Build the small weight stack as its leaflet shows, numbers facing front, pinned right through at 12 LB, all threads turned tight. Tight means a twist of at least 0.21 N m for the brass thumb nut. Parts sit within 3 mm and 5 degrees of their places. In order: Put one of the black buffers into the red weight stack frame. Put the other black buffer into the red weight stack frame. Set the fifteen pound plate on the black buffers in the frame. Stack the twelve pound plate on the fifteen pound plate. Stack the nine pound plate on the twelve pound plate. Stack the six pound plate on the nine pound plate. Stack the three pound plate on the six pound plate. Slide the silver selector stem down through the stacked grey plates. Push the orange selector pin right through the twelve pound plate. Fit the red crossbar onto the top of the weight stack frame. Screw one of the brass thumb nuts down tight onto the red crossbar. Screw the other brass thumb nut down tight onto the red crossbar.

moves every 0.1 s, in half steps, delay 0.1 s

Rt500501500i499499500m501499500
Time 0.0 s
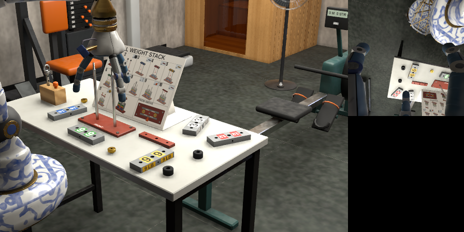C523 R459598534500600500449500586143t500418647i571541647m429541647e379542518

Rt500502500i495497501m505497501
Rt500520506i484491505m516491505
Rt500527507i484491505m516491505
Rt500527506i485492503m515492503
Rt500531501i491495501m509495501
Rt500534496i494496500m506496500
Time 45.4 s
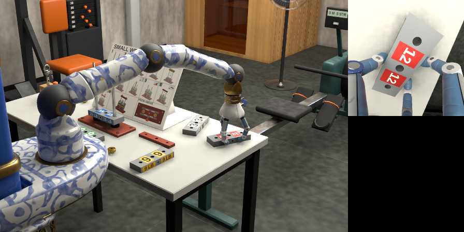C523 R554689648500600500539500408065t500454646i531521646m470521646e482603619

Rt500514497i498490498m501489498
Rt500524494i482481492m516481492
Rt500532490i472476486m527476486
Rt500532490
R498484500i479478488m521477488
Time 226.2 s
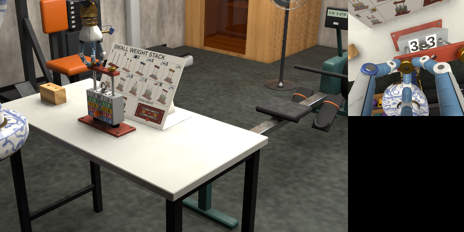C523 R421629697500600500505500400023t500480646i520509646m488510645e359546648

R506496497498514500500i465486477m526477477
R506496497498526500500
R506498497500528500500
R506498497500526500500
Ri465487477m525476477
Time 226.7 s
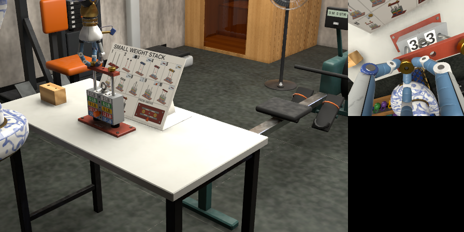C523 R421629697500600500489500401023t500480646i520509646m488510645e359546648

R506496497500506498500
hold
Ri464488477m524475477
Rt500521489i471491484m522483484
Rt500508497i489497496m507493496
Rt500499500i501500500m499500500
Rt500499500m499500500
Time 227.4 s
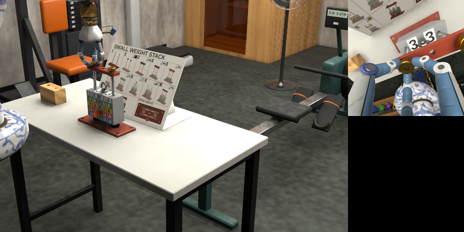C523 R421628697500600500485500401025t500480646i521509646m487511646e359546648

Rt500499500i501501500m499500500
R502500498t500499499i502502500m499500499
Rt500496499i505504500m495502499
Rt500490499i507506500m488505499
Ri505505501
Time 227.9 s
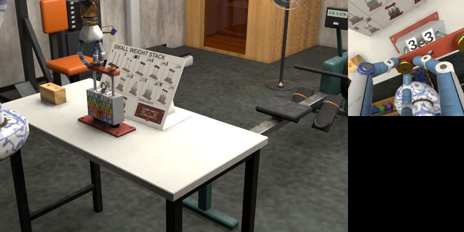C523 R422628696500600500484500401038t500473646i525512646m480514646e359546648

R500498500t500498501i500502501m495501501
R498478498t500497500i503503500m495502501
R495452493t500492501i507505500m491504501
R474438472t500486500i512508500m487507500
R451436444t500483500i515509500m484508500
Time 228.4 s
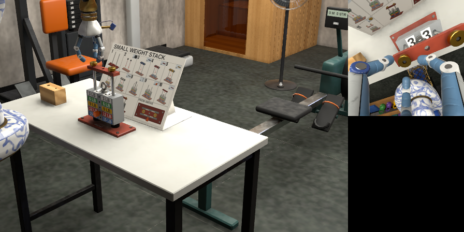C523 R421622695501600500484500401057t500463647i531518647m469518647e357546647

R434444423t500486500i513508500m487507500
R427456418
R438468430
R453478448
R474488468
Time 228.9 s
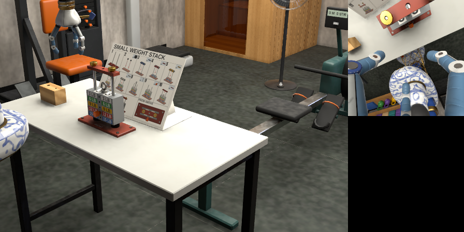C523 R403609676501600501484501401090t500447647i546527647m454526647e332540634

R490496488
hold
hold
hold
hold
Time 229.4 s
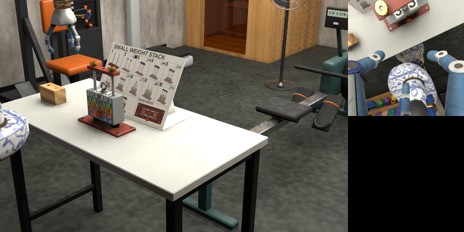C523 R401608674500600500484500401090t500447647i546527647m454526647e331540633

hold
hold
hold
hold
hold
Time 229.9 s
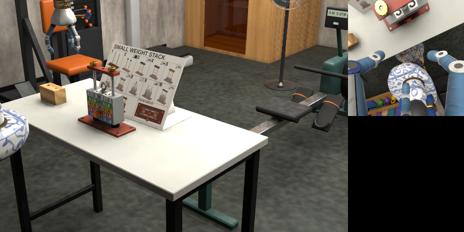C523 R401608674500600500484500401090t500447647i546527647m454526647e331540633

hold
hold
hold
hold
hold
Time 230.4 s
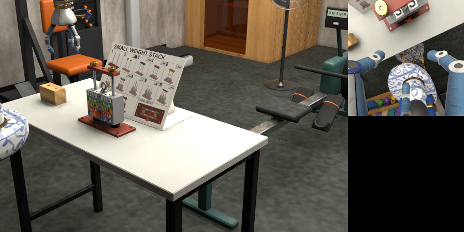C523 R401608674500600500484500401090t500447647i546527647m454526647e331540633

done
